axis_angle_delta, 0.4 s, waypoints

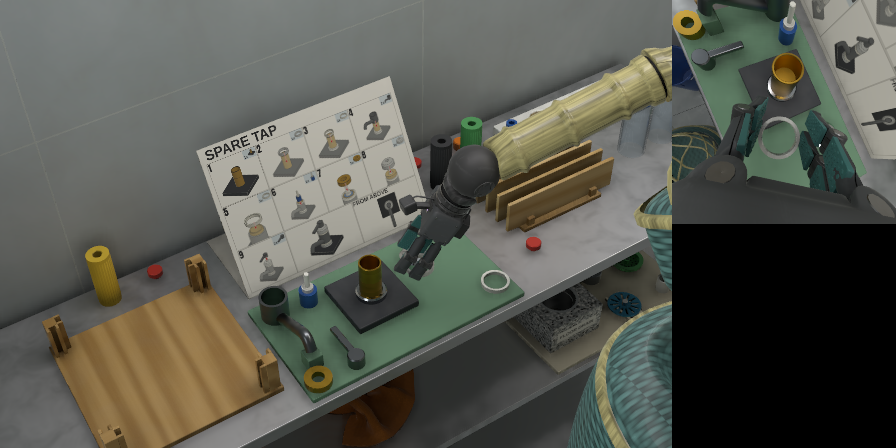R 642 134 119, 23 38 -89, 86 -51 0, 52. Camera -526 697 1390, 69 -25 -67, -38 -92 -5

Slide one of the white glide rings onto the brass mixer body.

position: 2.5 6.6 4.2; rotation: 0.03 0.01 1.00 12.8; gripper: 4.2
